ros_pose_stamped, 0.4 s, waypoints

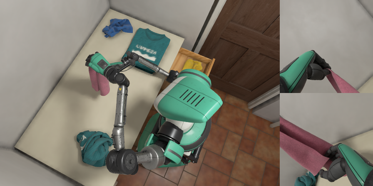R 540 -54 1011, -13 98 -16, 99 13 -1, 42, tips 15 19 124, 21 75 125, 4 75 125, -13 76 122, -27 78 109. L 551 -4 1312, 65 -15 -74, -72 19 -67, 0, tips 14 -43 124, 22 -51 126, 4 -45 125, -12 -47 122, -28 -49 109. Base. Camera 135 352 2187, 15 -32 -93, -89 -45 2
right_pose: {position: {x: 0.5404, y: -0.0537, z: 1.0105}, orientation: {x: -0.504, y: -0.572, z: -0.423, w: 0.490}}
right_gripper: {position: 0.0417}
right_thumb: {thumb_x: 0.0152, thumb_y: 0.0186, thumb_z: 0.1240}
right_index: {index_x: 0.0211, index_y: 0.0752, index_z: 0.1255}
right_middle: {middle_x: 0.0041, middle_y: 0.0755, middle_z: 0.1251}
right_ring: {ring_x: -0.0126, ring_y: 0.0759, ring_z: 0.1218}
right_little: {little_x: -0.0272, little_y: 0.0776, little_z: 0.1091}
left_pose: {position: {x: 0.5509, y: -0.0037, z: 1.3120}, orientation: {x: -0.571, y: 0.738, z: -0.277, w: 0.229}}
left_gripper: {position: 0.0000}
left_thumb: {thumb_x: 0.0144, thumb_y: -0.0428, thumb_z: 0.1244}
left_index: {index_x: 0.0216, index_y: -0.0511, index_z: 0.1259}
left_middle: {middle_x: 0.0036, middle_y: -0.0453, middle_z: 0.1248}
left_ring: {ring_x: -0.0125, ring_y: -0.0472, ring_z: 0.1220}
left_little: {little_x: -0.0278, little_y: -0.0488, little_z: 0.1092}
base: {forward: 0.0000, left: 0.0000, turn_left: 0.000}

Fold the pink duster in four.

right_pose: {position: {x: 0.5436, y: -0.0541, z: 1.0356}, orientation: {x: -0.504, y: -0.572, z: -0.423, w: 0.490}}
right_gripper: {position: 0.0423}
right_thumb: {thumb_x: 0.0153, thumb_y: 0.0184, thumb_z: 0.1240}
right_index: {index_x: 0.0210, index_y: 0.0757, index_z: 0.1255}
right_middle: {middle_x: 0.0041, middle_y: 0.0758, middle_z: 0.1250}
right_ring: {ring_x: -0.0126, ring_y: 0.0760, ring_z: 0.1218}
right_little: {little_x: -0.0273, little_y: 0.0778, little_z: 0.1091}
left_pose: {position: {x: 0.5511, y: -0.0043, z: 1.3118}, orientation: {x: -0.571, y: 0.738, z: -0.277, w: 0.229}}
left_thumb: {thumb_x: 0.0204, thumb_y: -0.0799, thumb_z: 0.1033}
left_index: {index_x: 0.0183, index_y: -0.0286, index_z: 0.1153}
left_middle: {middle_x: 0.0049, middle_y: -0.0364, middle_z: 0.1199}
left_ring: {ring_x: -0.0125, ring_y: -0.0480, ring_z: 0.1220}
left_little: {little_x: -0.0278, little_y: -0.0491, little_z: 0.1091}
base: {forward: 0.0002, left: 0.0001, turn_left: 0.000}
